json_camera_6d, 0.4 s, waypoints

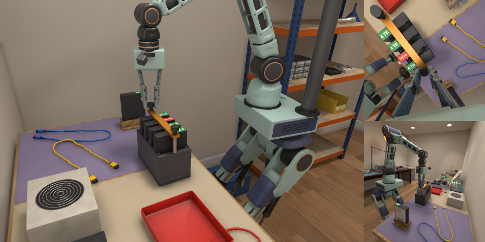R -107 -66 941, -2 89 46, -99 3 -11, 23. Base. Camera 569, 1 -90 -44
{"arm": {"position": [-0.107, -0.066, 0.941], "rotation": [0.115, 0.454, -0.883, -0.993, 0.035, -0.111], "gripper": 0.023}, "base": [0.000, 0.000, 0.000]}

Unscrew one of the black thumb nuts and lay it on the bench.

{"arm": {"position": [-0.106, -0.066, 0.939], "rotation": [0.867, 0.236, -0.440, -0.499, 0.390, -0.774], "gripper": 0.000}, "base": [0.000, 0.000, 0.000]}
